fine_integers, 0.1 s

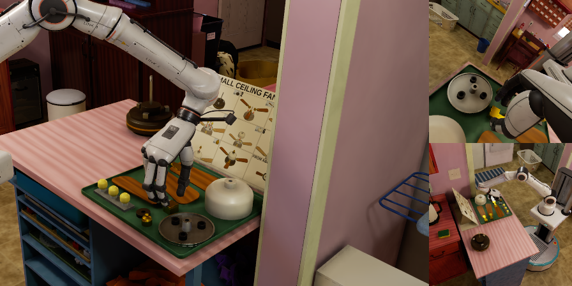R 306 -512 56, -2 -4 -100, -94 34 0, 42, tips 21 35 177, 34 98 178, 9 98 178, -14 57 94, -30 56 84. Base. Camera -763 -1047 765, 84 33 -42, 39 -92 6
30574,-51240,5624,17846,-25377,411,4154,2073,3499,17683,3354,9792,17809,859,9774,17830,-1367,5716,9385,-3032,5588,8430,0,0,0

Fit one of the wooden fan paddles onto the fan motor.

30553,-51171,3518,17852,-25381,450,4148,2086,3493,17685,3356,9754,17816,857,9794,17837,-1374,5718,9403,-3004,5595,8418,-4,-4,0
